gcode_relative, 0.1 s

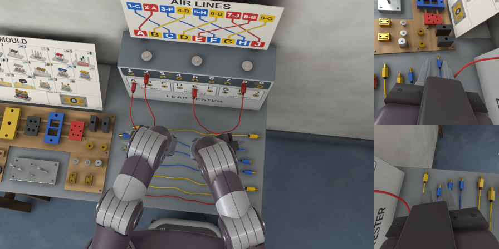R 462 -168 100, 26 -64 -73, -95 -31 -7, 27. L 457 236 98, 21 68 -70, 96 -27 3, 27. Base. Camera 127 -17 1487, 28 3 -96, 11 -99 0

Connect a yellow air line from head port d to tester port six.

T1 G91 G1 X13.2 Y-10.3 Z-7.6 A-1.0 B1.2 C-3.7 S27.3
T2 G91 G1 X11.8 Y-7.0 Z-6.0 A0.3 B0.5 C3.9 S27.3
